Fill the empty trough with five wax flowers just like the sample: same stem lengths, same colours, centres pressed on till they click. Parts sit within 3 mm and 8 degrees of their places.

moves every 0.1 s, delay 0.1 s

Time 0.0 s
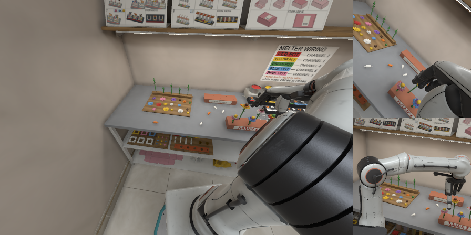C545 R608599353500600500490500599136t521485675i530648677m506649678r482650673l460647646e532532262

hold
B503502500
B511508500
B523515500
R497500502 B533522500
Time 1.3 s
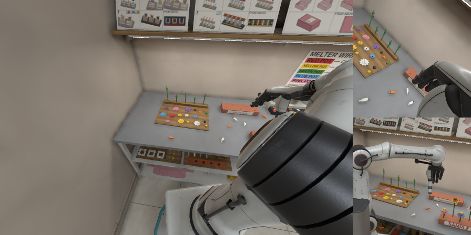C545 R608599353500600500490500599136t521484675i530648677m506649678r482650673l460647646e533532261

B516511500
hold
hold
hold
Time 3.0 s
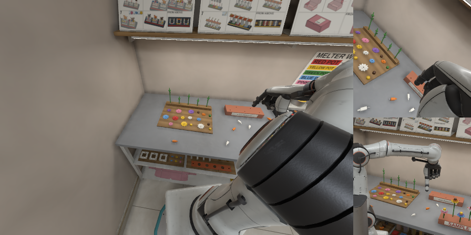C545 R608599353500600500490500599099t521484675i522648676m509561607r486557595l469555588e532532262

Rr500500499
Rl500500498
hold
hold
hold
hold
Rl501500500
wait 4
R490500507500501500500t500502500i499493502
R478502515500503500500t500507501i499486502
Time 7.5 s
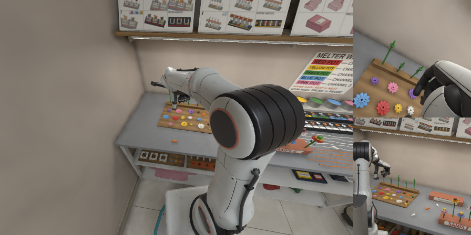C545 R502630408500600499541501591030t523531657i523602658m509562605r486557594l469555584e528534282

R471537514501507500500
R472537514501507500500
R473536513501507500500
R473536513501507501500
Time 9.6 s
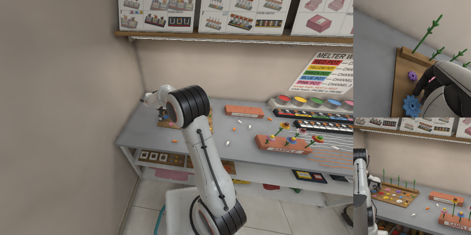C545 R480669421501600500558500582030t523531657i523602658m509562605r486557594l469555584e507552313

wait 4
R502499499
hold
hold
Ri499501500
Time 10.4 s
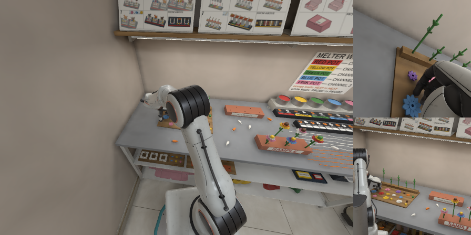C545 R480669421501600500558500582030t523531657i523602658m509562605r486557594l469555584e507552312

hold
hold
R501501499
R501502499
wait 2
R501500499t501505498i501495499
R501499499
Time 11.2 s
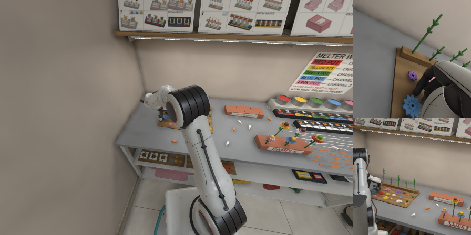C545 R480670421501600500558499582030t523531657i523602657m509562605r486557594l469555584e507552313

hold
Rt499499500
Ri500498499m500500499
Rt500501500i501495498m500500496r500501496l501501497
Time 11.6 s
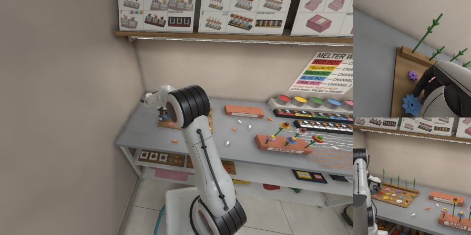C545 R480670420501600500558500582024t524534655i524598657m509562605r486557594l469555584e507552313

Rt501504500m500499495r500500496l501501496
Rt501506498i501494499m500500495r500500496
Rm500500495r500500496l501501496
Rm500500496r500500496
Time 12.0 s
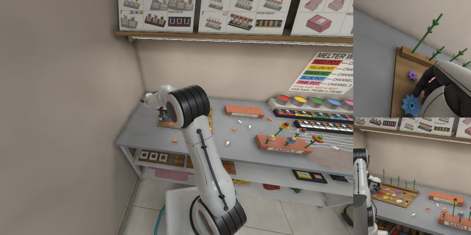C545 R480669420501600500558500582023t523534655i524595656m509562600r486557589l470556581e507552313

R501497499t500506498i500494499m500500496r500501496l501501497
R501487500500499500500m500500496r500501496l500501497
R503477503500497500500i501494498m500500496r500501496l500501497
R509474510501492501500m500500496r499501496l500501497
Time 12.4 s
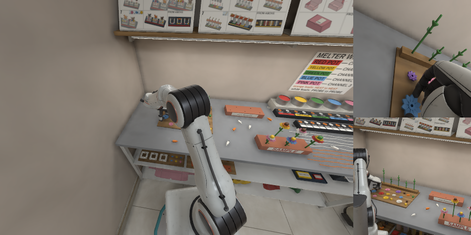C545 R480668420501600500557500582023t523535655i524595657m509562595r486558585l470558577e508552312

R515477516500488501500m500501496r499501497l500501497
R519481519500485500500
R520482521500483500500m500502498r500502498l500501498
R520481522500483501500
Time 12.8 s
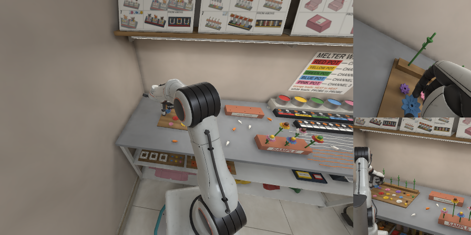C545 R485658427501600500543500590023t523535655i524595656m509563590r486559581l469559573e513548310

R520479522501483501500
R520479522501482501500
R520480522501482501500
R519482522501483501500
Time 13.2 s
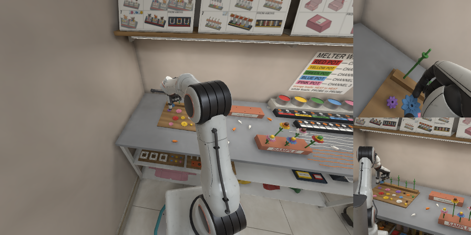C545 R494649438501600499513501599024t523535655i524595656m509564589r486560580l469560572e521548312

R518482522501483501500
R517481523501483501500
R516481523501483501500
R515482522500483501500
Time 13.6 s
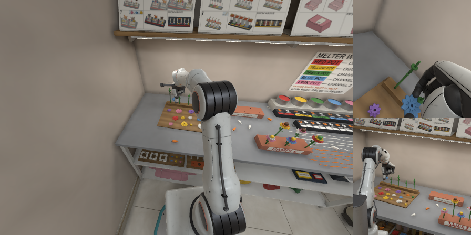C545 R502641447501600500487500599024t523535655i524595656m509564589r486560580l469560572e526551318

R514482520500484501500
R512485518501486501500
R510489514501489502500
R507493508500493502500
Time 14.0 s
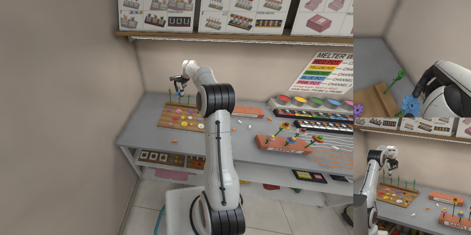C545 R506635455501600500467500594024t523535655i524595656m509564589r486560580l469560572e529556323

R504496504500496501500
R502498502
R501498501
hold
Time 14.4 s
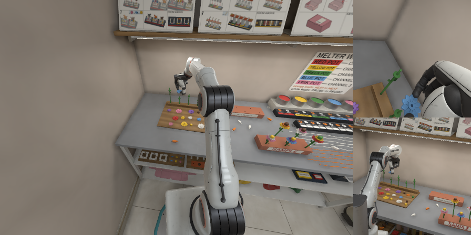C545 R508633458500600500460500591024t523535655i524595656m509564589r486560580l469560572e531559327

hold
hold
R500510499
R500520499
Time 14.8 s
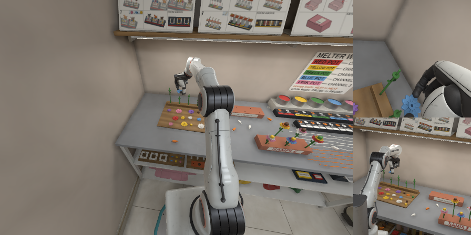C545 R508635458500600500460500592024t523535655i524595656m509564589r486560580l469560572e531560327

R500524499
R500519500
R500514499
R501509499
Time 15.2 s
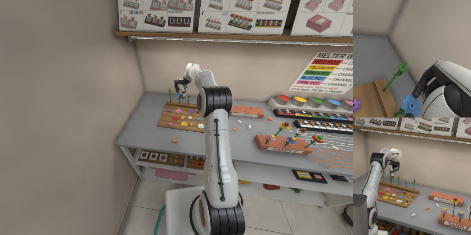C545 R508643458500600500460500592024t523535655i524595656m509564589r486560580l469560572e531561328

R501504499
hold
hold
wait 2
R500503499
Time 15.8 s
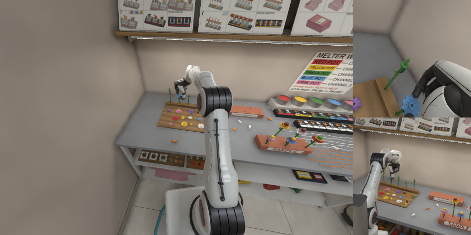C545 R508645458500600500460500592024t523535655i524595656m509564589r486560580l469560572e531561329

R500508499
R500510499
R501508499
R501504499
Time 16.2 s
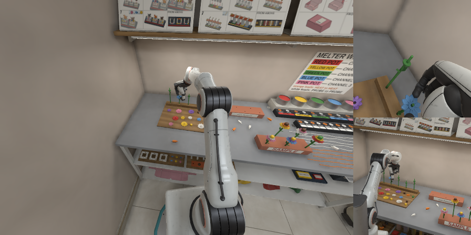C545 R508648458500600500460500592024t523535655i524595656m509564589r486560580l469560572e531562329

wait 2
Rt501504499i501496499r500501499
Rt500501500i500499500r500501500
Rt500499500i500501500r500499500
Ri500501500r500499500
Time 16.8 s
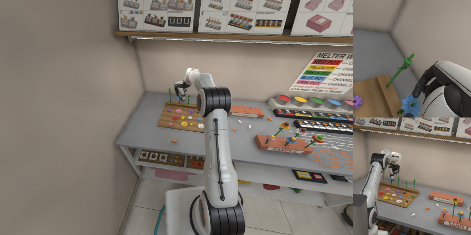C545 R508649458500600500460500592025t523534655i524596657m509564589r486561580l469560572e531562329

Rt500498500i500502500
Rt500497500i500503500
Rt499494505i498507503m500499502r500500502l500499502
Rt498496505m500499508r500499505
Rt499499503m500497511l501497507
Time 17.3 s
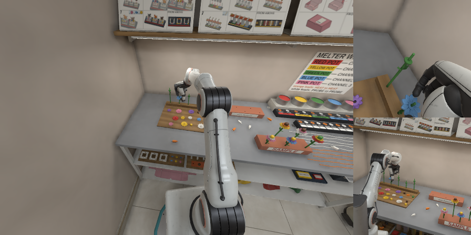C545 R508650458500600500460500592030t523530656i524599657m509564590r486560580l469559572e531562329

Rm500498511r500498509l501498504
Rm500500508l501498508
Rm500501505r500499506
Rt500500499l501499506
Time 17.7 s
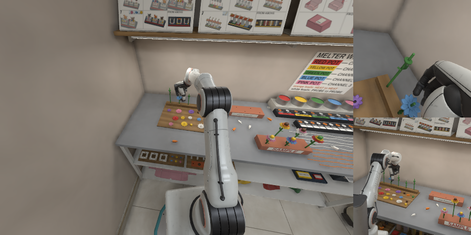C545 R508650458500600500460500592031t522529659i522603660m509561602r486557589l469556579e531562329

Rr499500503l500500502
R500497499l500500502
R500487499r500500502
R500476499r500500501
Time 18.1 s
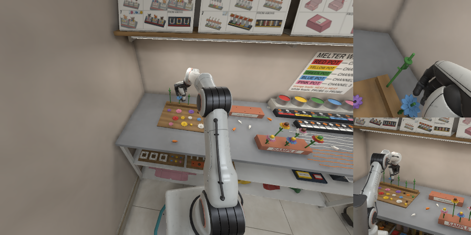C545 R508649458500600500460500592032t522530658i522603660m509562605r486557593l469556584e531562329

R497475496500505500500
R493483493500510500500
R489495490500515500500
R488502488500517499500
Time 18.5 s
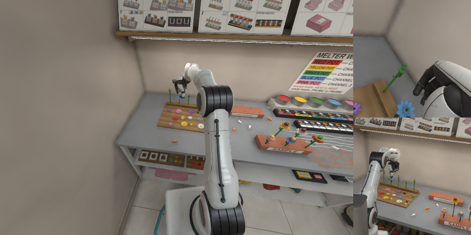C545 R507641457500600500467500594032t522529658i522603660m509562605r486557594l469556585e530558326

R487506487500518499500
R486506487500518499500
R486505488500518499500
R487505488500518499500
